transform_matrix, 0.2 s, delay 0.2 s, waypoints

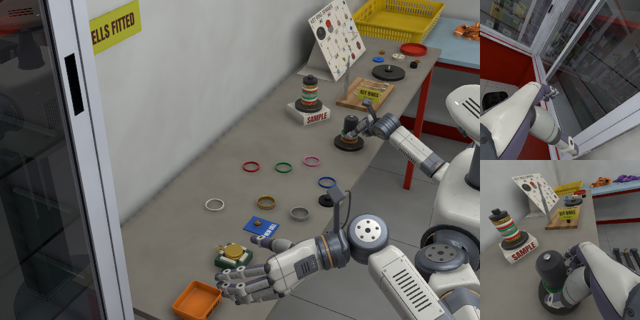R 552 -661 58, 75 -5 -66, -5 -100 1, 49, tips 15 3 125, 15 90 126, 6 43 72, -10 40 64, -22 39 58. L 379 484 432, 95 -1 -32, -1 -100 0, 96, tips 15 12 123, 21 -106 124, 4 -106 125, -13 -107 122, -28 -104 102. Base. Camera 7 1139 1127, 41 -73 -54, -87 -49 -1
right matrix: 0.659 -0.055 0.750 0.552 -0.029 -0.998 -0.047 -0.661 0.751 0.009 -0.660 0.058; gripper: 0.049; thumb: 0.015 0.003 0.125; index: 0.015 0.090 0.126; middle: 0.006 0.043 0.072; ring: -0.010 0.040 0.064; little: -0.022 0.039 0.058
left matrix: 0.315 -0.013 0.949 0.379 -0.006 -1.000 -0.011 0.484 0.949 -0.002 -0.315 0.432; gripper: 0.096; thumb: 0.015 0.012 0.123; index: 0.021 -0.106 0.124; middle: 0.004 -0.106 0.125; ring: -0.013 -0.107 0.122; little: -0.028 -0.104 0.102
base: 0.000 0.000 0.000

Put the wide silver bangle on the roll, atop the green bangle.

right matrix: 0.659 -0.055 0.750 0.530 -0.029 -0.998 -0.048 -0.654 0.751 0.009 -0.660 0.066; gripper: 0.048; middle: 0.006 0.044 0.073; ring: -0.010 0.040 0.066
